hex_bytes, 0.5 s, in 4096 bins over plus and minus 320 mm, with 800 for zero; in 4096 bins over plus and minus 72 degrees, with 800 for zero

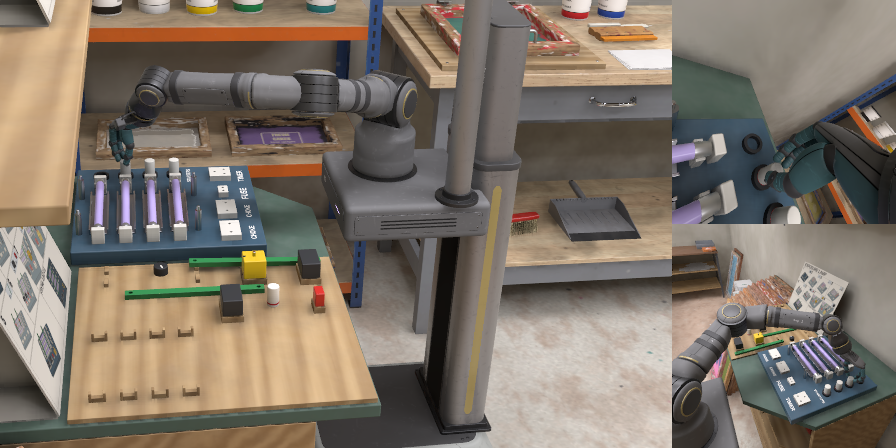R -397 894 1972, -1 100 0, -67 -1 74, 15, tips 15 26 104, 18 52 105, 3 56 106. Base. Camera 969, 2 46 89, 100 -5 0

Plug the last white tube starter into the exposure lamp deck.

84B4F07528047FE6719DC7FE7D4801800839801800821800800800800
